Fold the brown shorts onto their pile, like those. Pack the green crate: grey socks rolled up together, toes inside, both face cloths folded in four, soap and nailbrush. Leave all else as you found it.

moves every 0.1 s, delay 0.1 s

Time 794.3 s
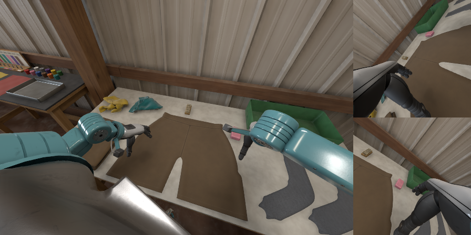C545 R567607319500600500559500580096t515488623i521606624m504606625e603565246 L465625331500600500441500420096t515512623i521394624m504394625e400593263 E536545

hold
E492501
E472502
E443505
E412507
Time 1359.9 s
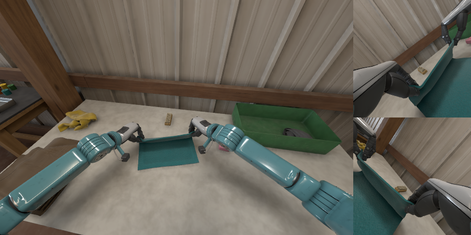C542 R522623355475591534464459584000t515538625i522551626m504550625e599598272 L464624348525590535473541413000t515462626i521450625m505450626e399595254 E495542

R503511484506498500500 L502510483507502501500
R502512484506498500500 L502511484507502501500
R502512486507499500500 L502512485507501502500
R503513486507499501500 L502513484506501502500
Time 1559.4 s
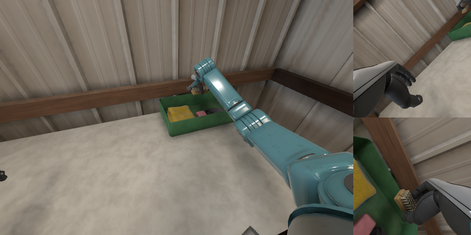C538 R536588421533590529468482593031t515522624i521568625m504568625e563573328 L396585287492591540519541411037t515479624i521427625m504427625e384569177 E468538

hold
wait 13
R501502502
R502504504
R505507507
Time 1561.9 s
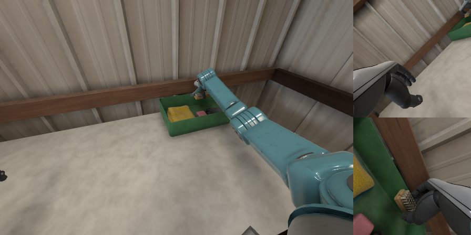C538 R542603431533590528469482593031t515522624i521568625m504568625e560572328 L396585287492591540519541411037t515479624i521427625m504427625e384569177 E468538

R500524504
R500525503
R500525502
R500523500
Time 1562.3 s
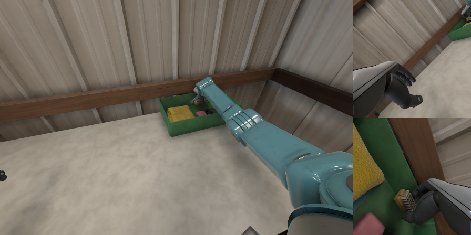C538 R542613433533590529469482593031t515522624i521568625m504568625e557573328 L396585287492591540519541411037t515479624i521427625m504427625e384569177 E468538

R500519500
R500513500
R500508500
hold
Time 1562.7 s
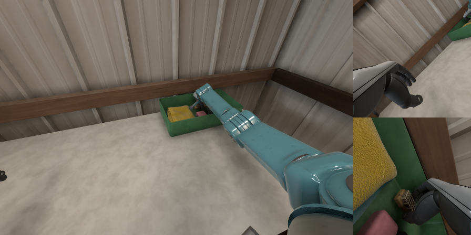C538 R542619433533590529469482593031t515522624i521568625m504568625e555574328 L396585287492591540519541411037t515479624i521427625m504427625e384569177 E468538

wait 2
R500500500
hold
R500501500
R500502500
R500503500
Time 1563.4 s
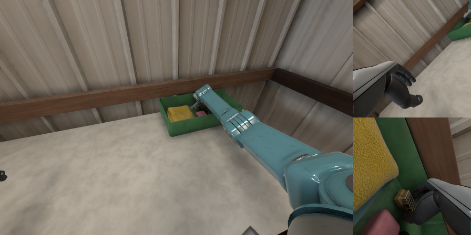C538 R542620433533590529469482593031t515522624i521568625m504568625e555574328 L396585287492591540519541411037t515479624i521427625m504427625e384569177 E468538

R499503500
R499504500
R500504500
R501505500
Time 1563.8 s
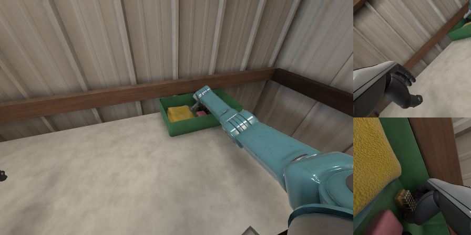C538 R542622433533590529469482593031t515522624i521568625m504568625e554574328 L396585287492591540519541411037t515479624i521427625m504427625e384569177 E468538

R500504500
R500504500
R500504500
R500504500
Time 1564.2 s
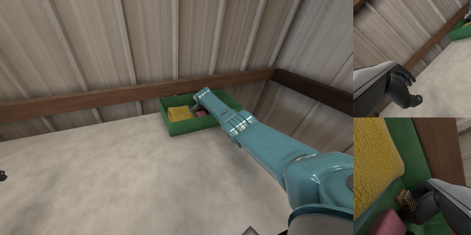C538 R542623433533590529469481593031t515522624i521568625m504569625e553574328 L396585287492591540519541411037t515479624i521427625m504427625e384569177 E468538

R500500500
hold
R501500500
hold
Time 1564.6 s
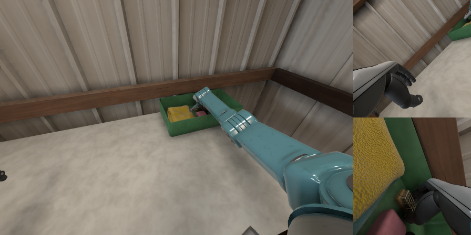C538 R542623433533590529469482593031t515522624i521568625m504569625e554574328 L396585287492591540519541411037t515479624i521427625m504427625e384569177 E468538

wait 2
Rt502515497i499491498m501495499
Rt501505499i500497499m500498499
Rt500499500i500501500m500501500
Rt500499500
Rt500498500i500502500m500502500
Rt500498500i500502500m500502500
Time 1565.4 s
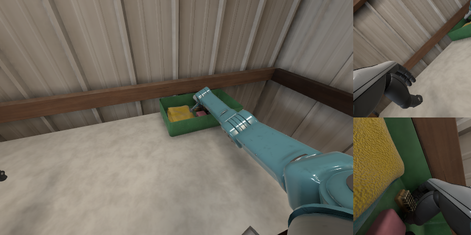C538 R542623433533590529469482593035t515521624i521570626m504571626e554574328 L396585287492591540519541411037t515479624i521427625m504427625e384569177 E468538

Rt500494500i500506500m500506500
Rt500493500i500507500m500506500
Rt501493500i500505500m500505500
Rm500504500
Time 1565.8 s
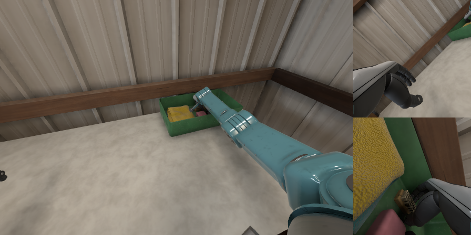C538 R542623433533590529469482593045t514516624i521577626m504575626e554574328 L396585287492591540519541411037t515479624i521427625m504427625e384569177 E468538

Rt502496500m500504499
hold
hold
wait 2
Rt502497501
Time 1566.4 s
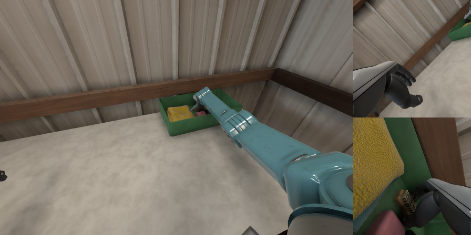C538 R542623433533590529469482593048t515514624i521577626m504578625e554574328 L396585287492591540519541411037t515479624i521427625m504427625e384569177 E468538

hold
R500500500t502498501m500501501
R500498500t501502500i500498500
R500493500t501508499i500495499m500498500
R500484500500501500500t501514498i500492499m500496499
R500476500t499500500i500502500m500499500
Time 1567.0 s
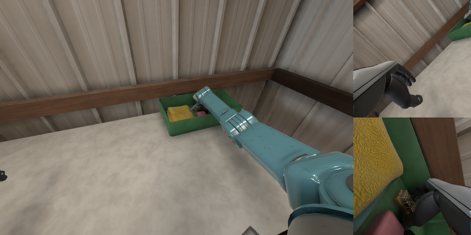C538 R542621432533590528469482593042t516519624i521574625m504578625e555574328 L396585287492591540519541411037t515479624i521427625m504427625e384569177 E468538

R500471499
R500468498t499493501
R500467497t500497500
R500466496
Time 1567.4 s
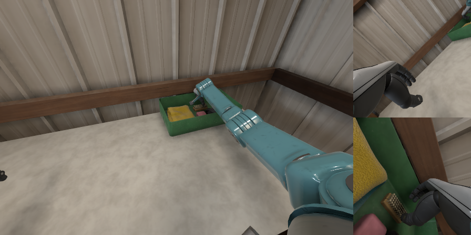C538 R542610432534590528470482594044t515517625i521576625m504577625e558574328 L396585287492591540519541411037t515479624i521427625m504427625e384569177 E468538

R501467494
R501468492499500501500t500497500i500503500m500503500
R502472486498499503500t500492500i500509500m500508500
R505475481498499505500t500488500i500512500m500511500
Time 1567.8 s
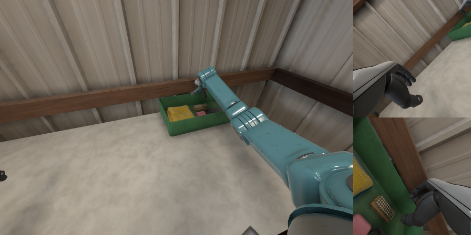C538 R542595429532590528470482594049t515515624i521579625m504579625e563572328 L396585287492591540519541411037t515479624i521427625m504427625e384569177 E468538

R507479476497499506500
R507482473496499506500t500495500
R507484472496499507500
R508486471496499508500
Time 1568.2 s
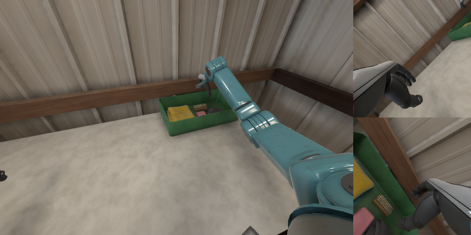C538 R544586418524594525469483594069t515505624i521589625m504589625e572575326 L396585287492591540519541411037t515479624i521427625m504427625e384569177 E468538

R508488470496499507500
R507490470496499507500
R507492469496499507500
R507494468496499507500
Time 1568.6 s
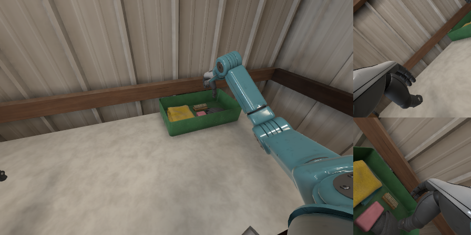C538 R547582407515597521470484594070t515504624i521589625m504589625e578577323 L396585287492591540519541411037t515479624i521427625m504427625e384569177 E468538

R507496468495499506500
R506497468495499506500
R506497468496500506500e517506488
R506498469496500506500
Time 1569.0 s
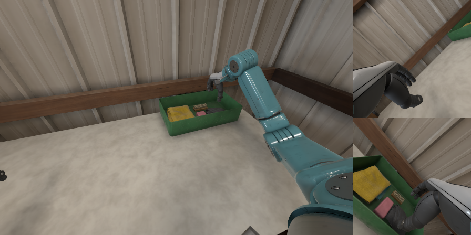C538 R549580392505599515469487594070t515504624i521589625m504589625e588581316 L396585287492591540519541411037t515479624i521427625m504427625e384569177 E468538

R505498472496499505500
R504498476496499504500
R503499483497500503500
R502500490498500502500
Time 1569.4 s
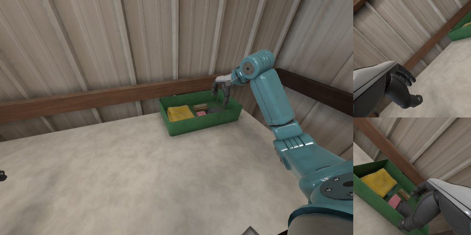C538 R551578380499599511469489595070t515504624i521589625m504589625e591584312 L396585287492591540519541411037t515479624i521427625m504427625e384568177 E468538

R501500496
hold
R500500500
hold
hold
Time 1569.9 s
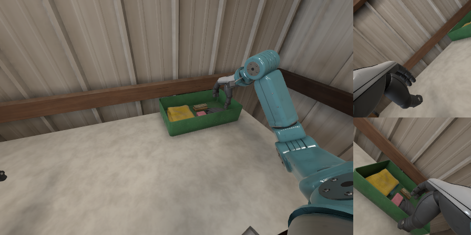C538 R551578379497599510469490595070t515504624i521589625m504589625e592584312 L396585287492591540519541411037t515479624i521427625m504427625e384568177 E468538

E509500
E531500
E563500
E596500
E623500
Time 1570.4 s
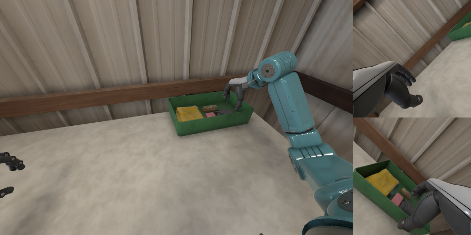C538 R575578369499599510485490598070t515504624i521589625m504589625e604584297 L406585303498591541505541409037t515479624i521427625m504427625e378568197 E477538

E640500
E644500
E635500
E614500
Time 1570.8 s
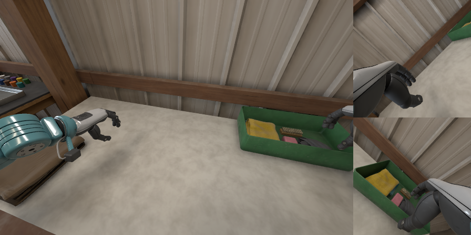C538 R641578305505599509542490590070t515504624i521589625m504589625e625584229 L465585345522591535453541422037t515479624i521427625m504427625e382568273 E511538

E582500
E547500
hold
hold
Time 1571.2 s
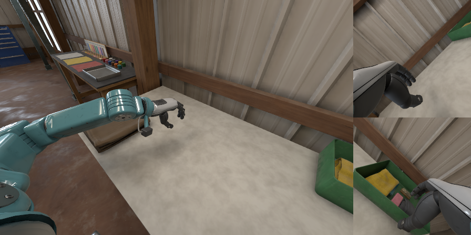C538 R659578254507599507571490570070t515504624i521589625m504589625e618584188 L507585351532591526429541443037t515479624i521427625m504427625e404568312 E531538

hold
hold
hold
hold
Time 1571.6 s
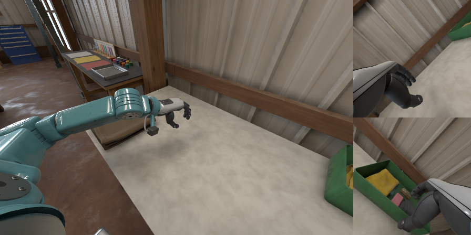C538 R660578251507599507572490569070t515504624i521589625m504589625e617584186 L509585351533591525428541444037t515479624i521427625m504427625e405568313 E532538

hold
hold
hold
hold
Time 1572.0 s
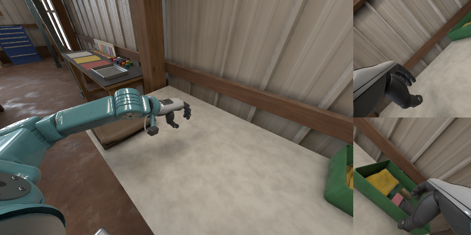C538 R660578251507599507572490569070t515504624i521589625m504589625e617584186 L509585351533591525428541444037t515479624i521427625m504427625e405568313 E532538

hold
hold
hold
hold
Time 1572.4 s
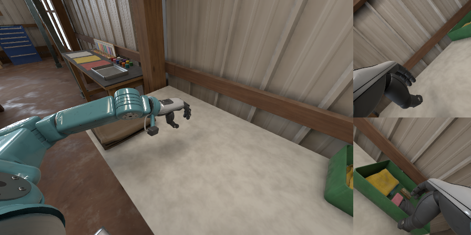C538 R660578251507599507572490569070t515504624i521589625m504589625e617584186 L509585351533591525428541444037t515479624i521427625m504427625e405568313 E532538

done
